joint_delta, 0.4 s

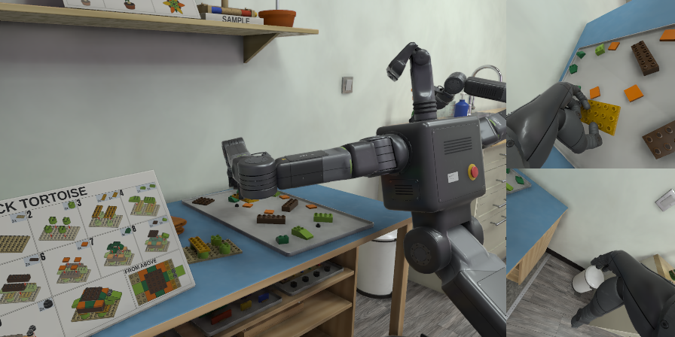R joints 68 123 -27 132 112 -66 24, 321 -388 1003, 0 0 -100, 100 0 0, 96, tips 15 -12 123, 21 106 124, 4 106 125, -13 107 122, -28 104 102. L joints 82 71 -68 98 95 -58 -19, 538 334 804, 1 0 -100, -75 66 0, 16, tips 17 -25 107, 18 -67 108, 7 -45 63, -10 -42 56, -22 -42 51. Torso joints 153. Base. Camera -657 1149 1254, 79 -57 -23, -58 -81 0

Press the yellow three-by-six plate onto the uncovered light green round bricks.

R500500500500500500500500 L438652526508671484259485t500491497i502509497m500500501r500500501l500500500 B500500500
